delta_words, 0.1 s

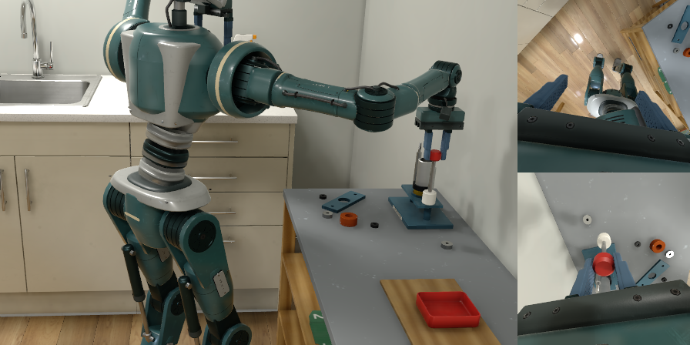R 471 568 1662, 0 100 0, -100 0 -10, 31. L -119 356 1991, 0 100 0, 72 0 -69, 110. Base. Camera 1626, 1 36 93, 100 -4 0

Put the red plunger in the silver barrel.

R right 3 up 50 away 18 tipaway 0 close 31 L right 0 B500500500
